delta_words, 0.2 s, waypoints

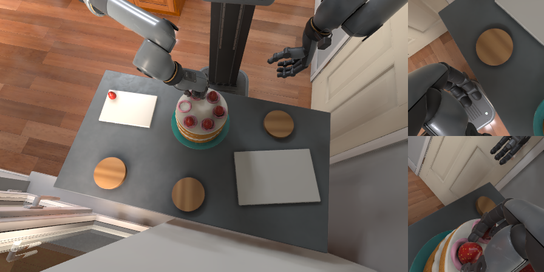R -27 610 366, 0 100 1, 100 0 7, 17, tips 16 22 124, 25 66 124, 6 44 66, -13 42 59. L 232 546 423, -74 67 7, -67 -74 6, 51, tips 17 -13 123, 27 -80 124, 6 -81 124, -16 -80 121. Base. Camera 1614, 0 95 33, 100 0 0

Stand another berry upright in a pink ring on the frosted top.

R up 7 away 1 tipaway 0 open 6t501495500i501507501m500500501r500500501 L right 0 open 1t500500500i500499500m500500500r500500500 B500500500
